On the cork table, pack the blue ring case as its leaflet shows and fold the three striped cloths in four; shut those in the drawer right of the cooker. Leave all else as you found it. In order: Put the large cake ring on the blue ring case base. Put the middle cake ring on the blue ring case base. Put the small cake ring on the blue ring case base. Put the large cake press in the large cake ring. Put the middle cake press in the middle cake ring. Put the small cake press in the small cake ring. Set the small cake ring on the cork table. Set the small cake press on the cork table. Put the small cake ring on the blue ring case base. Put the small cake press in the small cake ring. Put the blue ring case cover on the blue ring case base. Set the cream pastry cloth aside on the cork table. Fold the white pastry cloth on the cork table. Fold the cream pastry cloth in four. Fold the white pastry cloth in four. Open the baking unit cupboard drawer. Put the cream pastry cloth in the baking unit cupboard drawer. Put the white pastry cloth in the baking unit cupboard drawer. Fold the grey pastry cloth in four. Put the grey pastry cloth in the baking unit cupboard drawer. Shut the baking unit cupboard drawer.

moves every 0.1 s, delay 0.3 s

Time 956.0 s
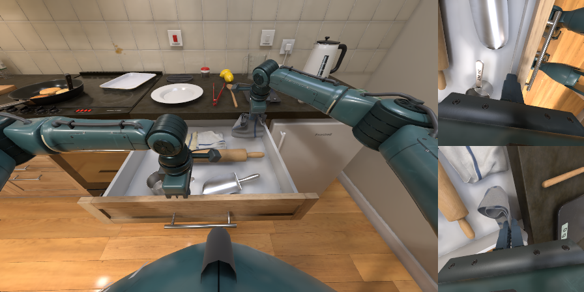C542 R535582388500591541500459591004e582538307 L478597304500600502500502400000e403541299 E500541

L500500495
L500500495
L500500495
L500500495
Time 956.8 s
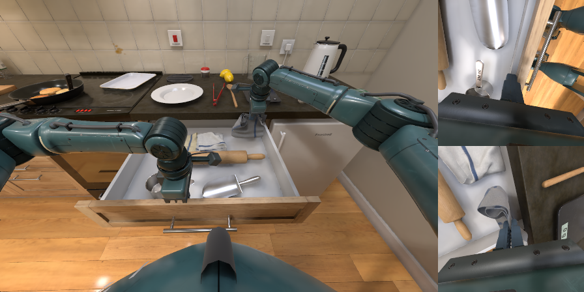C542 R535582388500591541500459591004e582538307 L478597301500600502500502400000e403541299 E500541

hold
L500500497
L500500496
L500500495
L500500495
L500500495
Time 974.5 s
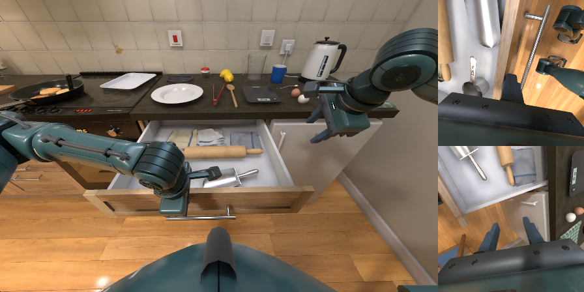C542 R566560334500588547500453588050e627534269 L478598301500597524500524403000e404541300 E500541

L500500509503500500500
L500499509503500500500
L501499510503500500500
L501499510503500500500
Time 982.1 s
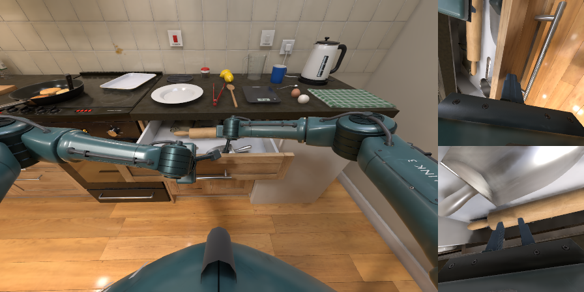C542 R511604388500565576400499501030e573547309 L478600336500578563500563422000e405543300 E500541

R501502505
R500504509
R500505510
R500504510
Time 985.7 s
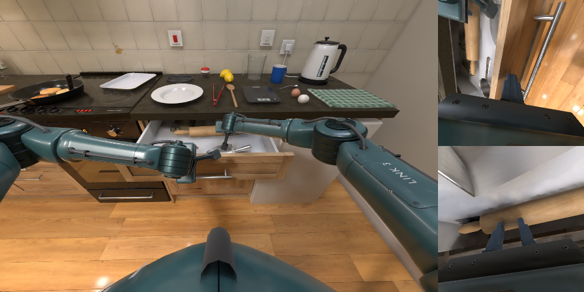C542 R511606401500564577400500500030e564550310 L478600336500578563500563422000e404543300 E500541

R500500502
R500500503
hold
hold
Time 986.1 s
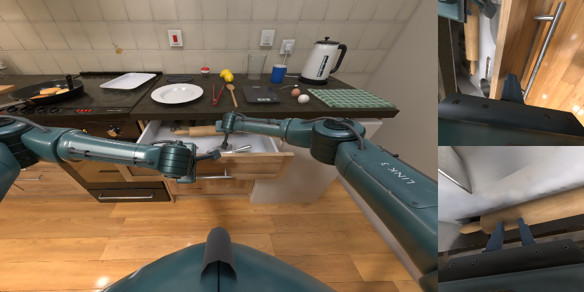C542 R511606402500564577400500500030e564550310 L478600336500578563500563422000e404543300 E500541

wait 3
R501500500
R501500499
R501499499
R500498499
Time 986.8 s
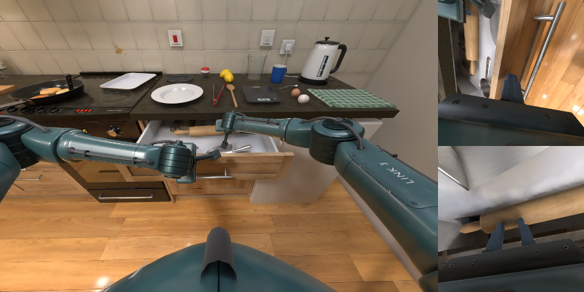C542 R511606403500564577400500500030e563550310 L478600336500578563500563422000e404543300 E500541

R500498498
R500498498
R500498498
R500498498
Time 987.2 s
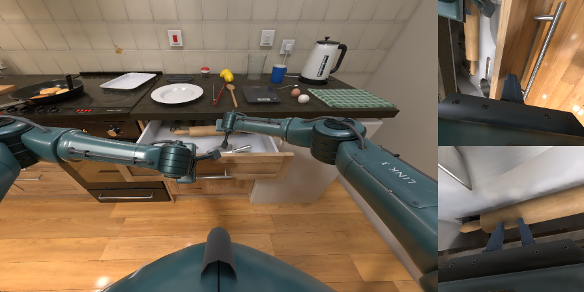C542 R511606402500564577400500500030e564550310 L478600336500578563500563422000e404543300 E500541

R500495494
R500492491
R499490489
R500491488
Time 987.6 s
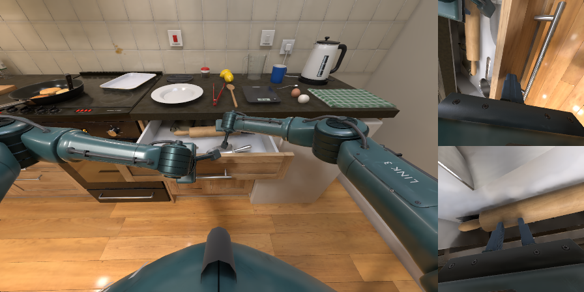C542 R511605401500564577400500500030e565549310 L478600336500578563500563422000e404543300 E500541

R500490488
R500490488
R500491489
R500492490
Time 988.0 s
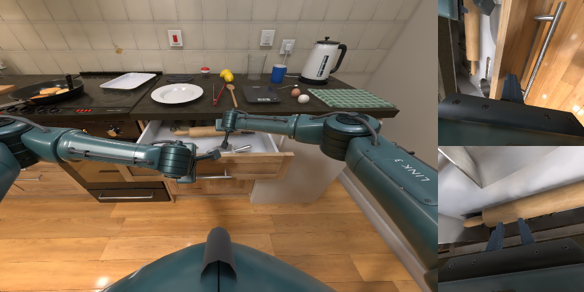C542 R511601397500564577400500500030e569547310 L478600336500578563500563422000e404543300 E500541

R500494493
hold
hold
hold
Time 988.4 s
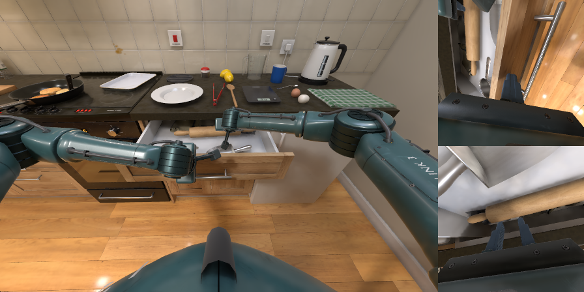C542 R511597392500564577400500500030e573544309 L478600336500578563500563422000e404543300 E500541

R507491490500500500503
R516481480500500500507e526484495
R521476477e530481492
R520477477500500500503e530484490
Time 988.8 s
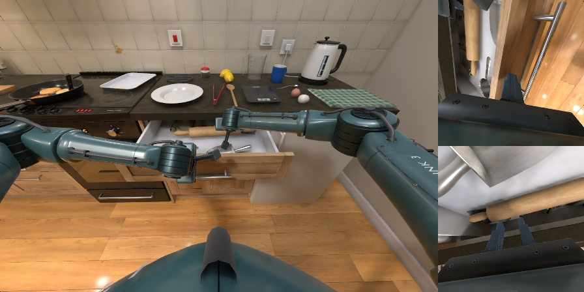C542 R511596391500564576400500500031e573543309 L478600336500578563500563422000e404543300 E500541

R520478477e528484489
R521478478499501501500e527486488
R523480480499504503500
R524483481498508506504
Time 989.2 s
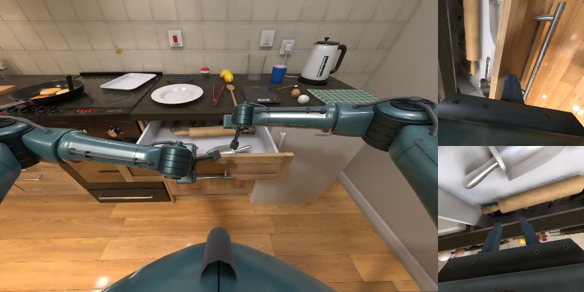C542 R519587381500564577400500500040e584537306 L478601336500578563500563422000e404543300 E500541

R525484482497510508500
R525484483497510508500
R526485484498510508500
R526485484498510508504
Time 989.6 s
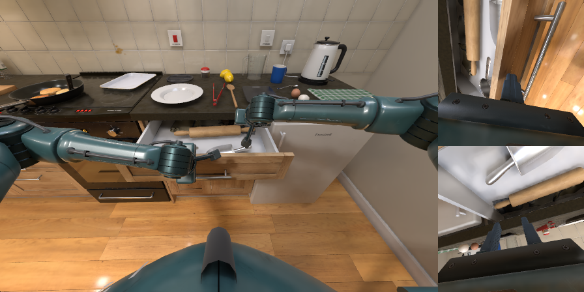C542 R531578371502566575401492510044e598532299 L478600336500578563500563422000e404543300 E500541

R525485484497510508500
R525485484497510507500
R525486484497510507500
R525487483497510508504
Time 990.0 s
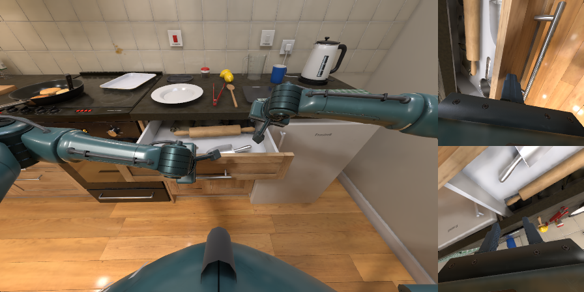C542 R540572365504569573404482523048e605531294 L478600336500578563500563422000e404543300 E500541

R525488483498509508500
R524490483498509507503
R523491483498508506500
R523491483498508506500e516496478
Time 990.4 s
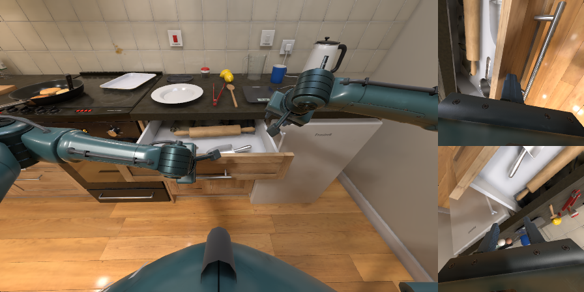C542 R551566358506572569411472537052e614530287 L478600336500578563500563422000e404543300 E500541

R524491483498508506500
R523491483498508507505
R523492482497508507500
R521492483498508506500
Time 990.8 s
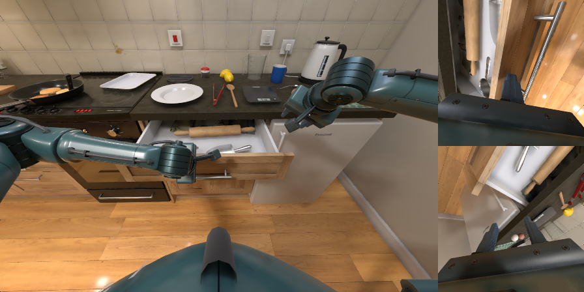C542 R562561350508575566421465550055e623529275 L478600336500578563500563422000e404543300 E500541

R514495490499505503500
R505499497499502501500
hold
hold
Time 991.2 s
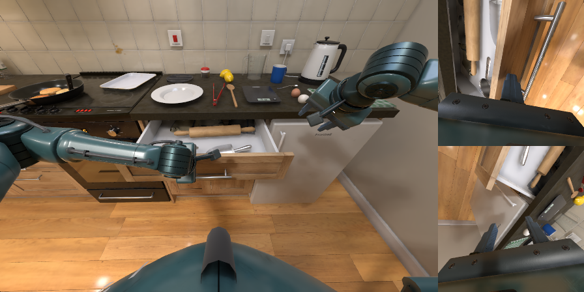C542 R571558344508577563429460558060e628530267 L478600336500578563500563422000e404543300 E500541

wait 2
L500500501
L500500501501500500500
L500500501
L500500502
L500500503
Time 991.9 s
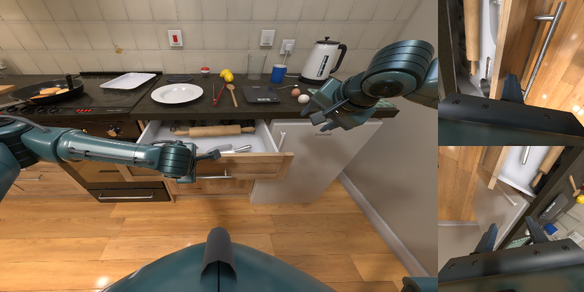C542 R571558344508578562430460559060e628530267 L478600336500578563500563422000e404543300 E500541

L500500504501500500500
L500500504
L500500504
L500500504501500500500
